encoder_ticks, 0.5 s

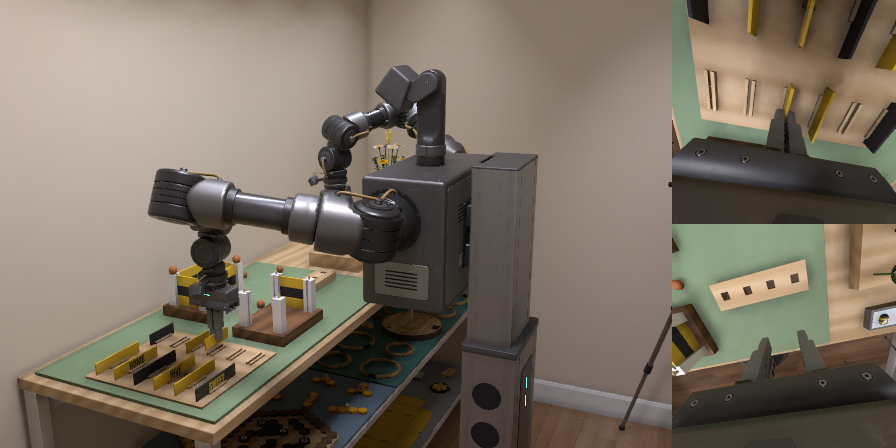R joints 127 46 -123 120 -73 18 -20, 455 -335 190, 0 0 -100, -1 -100 0, 37. L joints 102 24 -117 106 -66 5 79, 506 190 58, 0 0 -100, 100 -1 0, 3. Torso joints 689. Base. Camera -464 1445 727, 44 -86 -25, -89 -45 -2
3488,2574,644,3414,1218,2256,1816,37,3212,2325,714,3249,1302,2102,2944,3,689,0,0,2048

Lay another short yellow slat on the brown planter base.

3488,2573,644,3413,1218,2256,1816,37,3358,2279,759,3308,1267,2241,2706,0,689,0,0,2048
